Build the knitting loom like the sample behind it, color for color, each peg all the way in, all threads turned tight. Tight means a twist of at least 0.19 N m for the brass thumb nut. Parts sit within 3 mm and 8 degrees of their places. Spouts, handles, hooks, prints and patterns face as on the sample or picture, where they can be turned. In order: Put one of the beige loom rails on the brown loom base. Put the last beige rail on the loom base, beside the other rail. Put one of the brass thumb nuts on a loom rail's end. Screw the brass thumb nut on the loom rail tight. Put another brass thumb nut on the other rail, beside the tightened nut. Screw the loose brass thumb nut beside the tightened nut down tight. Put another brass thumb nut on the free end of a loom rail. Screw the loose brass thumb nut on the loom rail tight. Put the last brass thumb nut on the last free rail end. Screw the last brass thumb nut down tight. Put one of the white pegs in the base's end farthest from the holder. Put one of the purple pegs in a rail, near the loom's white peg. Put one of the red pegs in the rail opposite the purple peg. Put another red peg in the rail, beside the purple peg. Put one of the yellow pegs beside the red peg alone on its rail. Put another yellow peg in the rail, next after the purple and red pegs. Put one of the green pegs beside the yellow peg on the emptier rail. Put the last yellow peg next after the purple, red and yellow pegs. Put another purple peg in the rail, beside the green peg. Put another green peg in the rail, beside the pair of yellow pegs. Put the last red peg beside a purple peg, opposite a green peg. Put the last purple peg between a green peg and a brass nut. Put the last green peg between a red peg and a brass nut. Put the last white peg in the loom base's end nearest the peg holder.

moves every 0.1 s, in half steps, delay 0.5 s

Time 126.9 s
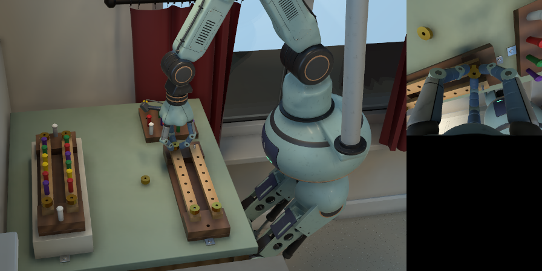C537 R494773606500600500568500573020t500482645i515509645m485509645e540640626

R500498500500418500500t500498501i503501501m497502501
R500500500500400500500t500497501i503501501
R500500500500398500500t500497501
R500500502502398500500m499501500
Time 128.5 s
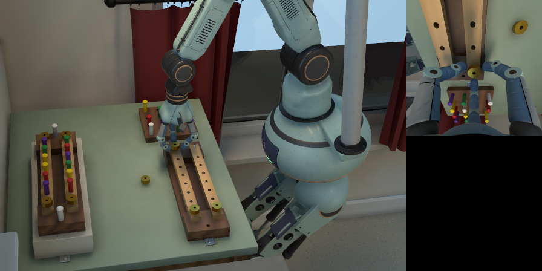C537 R494772606499600500403499523037t500474646i523513646m477514647e541639626

R500500500500396498500
R500500500500396500500
R500500500500396502500
R500502500502396500500
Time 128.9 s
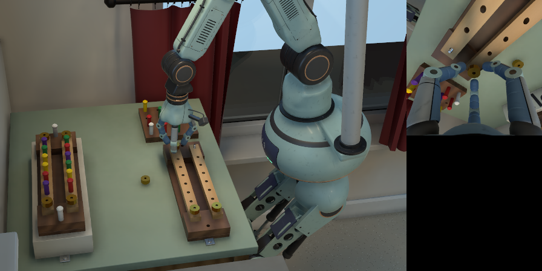C537 R494772606499600500414499448037t500474646i523513646m477514647e541639626

R500502500502396500500
R500500498500396500500
R500500500500396500500
R500502500500398500500
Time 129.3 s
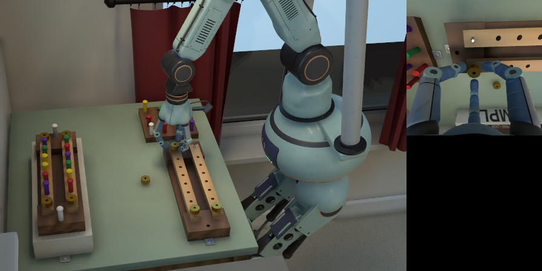C537 R494772606499600500476500403037t500474646i523513646m477514647e541639626

R500502500500398500500
R500500500502398500500t500510500i491495500m509494500
R500500500502396500500t500504499i495497498m506496498
R500500500500406500500t500503500i497499500m503498500
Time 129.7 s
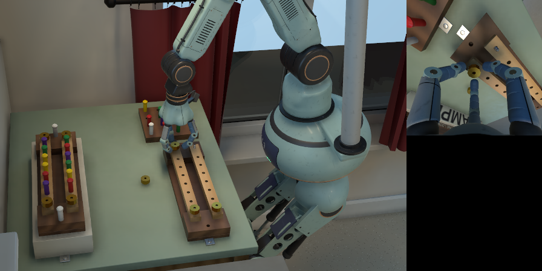C537 R494772606499600500551500414037t500474646i523513646m477514647e541640626

R500500500500426500500t500504500i497498500m504498500
R500500500500450500500t500503501i502501501m503498501
R500500500500478500500t500504500
Rt500504498i493495497m507496497
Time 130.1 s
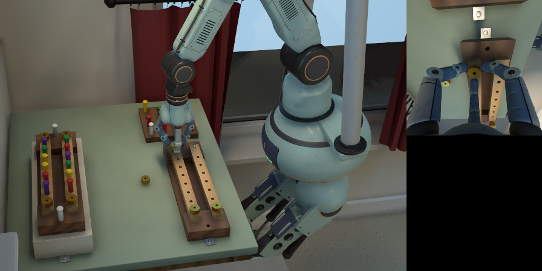C537 R494773606499600500596501473028t500479646i519511647m481511647e541640626

Rt500510495i485491493m514492492
Rt500507496i489494495m511494494
R500500500500512500500t500510495i487493494m514492492
R500500500500532500500t500512494i485492492m516491490
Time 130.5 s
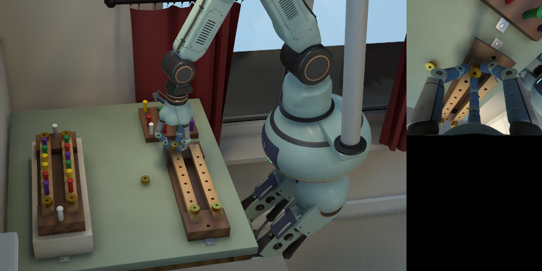C537 R494773606499600500598501521023t500481647i519511647m484509647e541640626

R500500500500558500500
R500500500500584500500i484493492
R500500500500598500500
R500500500500602500500t500513494i483493492m516490490
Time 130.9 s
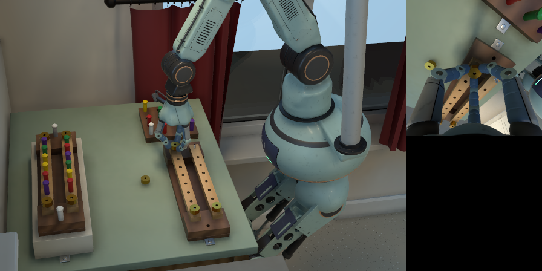C537 R494773606499600500598501520020t500482646i517509646m485508646e541640626

R500498500500604500500t500514493i481492490m518488488
R500500500498604500500t500516491i479491488m520487486
R500500500498604502500t500517491i478490487m521487485
R500498500500604500500
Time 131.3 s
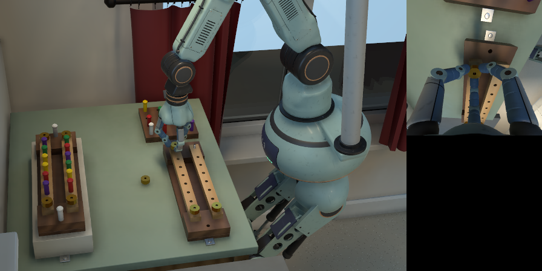C537 R494773606499600500598501480020t500482646i517508646m486508646e541640626

R500498498500604500500
R500498498500604500500
R500498498500604500500
R500500498500604500500
